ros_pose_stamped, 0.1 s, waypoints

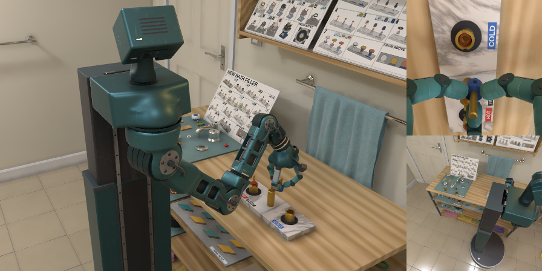R 21 485 135, 0 0 -100, -53 -85 0, 16, tips 0 -17 136, 14 8 135, -14 8 135. Base. Camera 926 -389 899, -77 48 -42, 52 85 1
pose: {position: {x: 0.0208, y: 0.4849, z: 0.1345}, orientation: {x: 0.961, y: -0.278, z: -0.002, w: 0.000}}
gripper: {position: 0.0164}
thumb: {thumb_x: 0.0000, thumb_y: -0.0166, thumb_z: 0.1361}
index: {index_x: 0.0142, index_y: 0.0082, index_z: 0.1353}
middle: {middle_x: -0.0142, middle_y: 0.0082, middle_z: 0.1353}
base: {forward: 0.0000, left: 0.0000, turn_left: 0.000}

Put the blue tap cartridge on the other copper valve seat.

pose: {position: {x: 0.0195, y: 0.4855, z: 0.1345}, orientation: {x: 0.959, y: -0.282, z: 0.000, w: 0.001}}
gripper: {position: 0.0018}
thumb: {thumb_x: 0.0000, thumb_y: -0.0066, thumb_z: 0.1290}
index: {index_x: 0.0017, index_y: 0.0007, index_z: 0.1258}
middle: {middle_x: -0.0017, middle_y: 0.0007, middle_z: 0.1258}
base: {forward: 0.0060, left: 0.0000, turn_left: 0.000}
